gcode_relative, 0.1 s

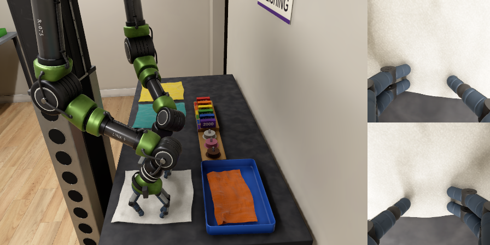R 241 -244 21, 2 1 -100, 98 20 2, 50, tips 0 -34 146, 12 33 147, -12 32 147. L 205 -62 21, 2 0 -100, -98 -19 -2, 50, tips 0 34 145, 12 -33 147, -12 -33 147. Base. Camera 511 -878 737, -20 84 -50, 98 21 -5

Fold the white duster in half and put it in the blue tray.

T1 G91 G1 X-0.1 Y-0.8 Z-0.1 A0.0 B0.0 C0.0 S50.0
T2 G91 G1 X0.5 Y-0.6 Z-1.1 A0.0 B0.0 C0.0 S50.0
